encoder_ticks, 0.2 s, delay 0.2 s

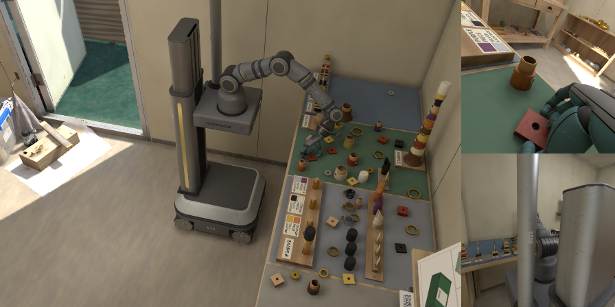R joints 7 51 -7 79 -32 75 167, 472 -212 0, 15 -34 -93, -91 -40 0, 25, tips 13 14 91, 13 65 91, 5 37 62. Torso joints 462. Base. Camera 447 -1571 1318, -17 69 -70, 97 25 1
2124,2625,1973,2944,1681,2906,3949,25,13,14,91,13,65,91,5,37,62,462,0,0,2048

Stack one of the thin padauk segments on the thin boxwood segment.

2124,2628,1972,2944,1681,2901,3951,19,14,17,90,15,59,91,5,36,62,462,0,0,2048
